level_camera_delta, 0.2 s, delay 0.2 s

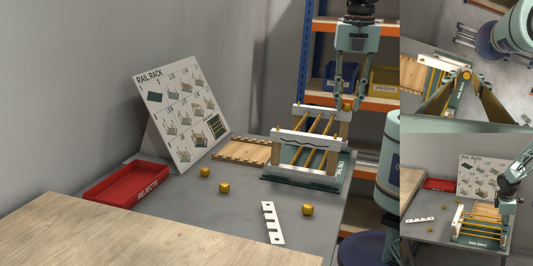R 470 347 1353, 0 100 1, 98 0 -21, 36. Base. Camera 1316, 1 32 95, 100 -3 0

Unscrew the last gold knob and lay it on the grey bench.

R500500500500578500500 B500500500
